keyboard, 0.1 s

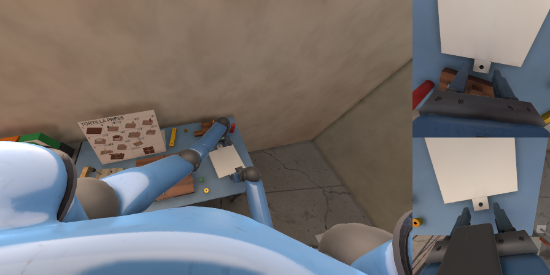R 180 824 252, -11 96 27, 94 0 35, 54. L 94 826 477, 0 100 0, -94 0 -35, 54. Base. Camera 870, 0 84 54, 100 0 0

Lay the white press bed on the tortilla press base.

R> a1 f8 w2 L> f9
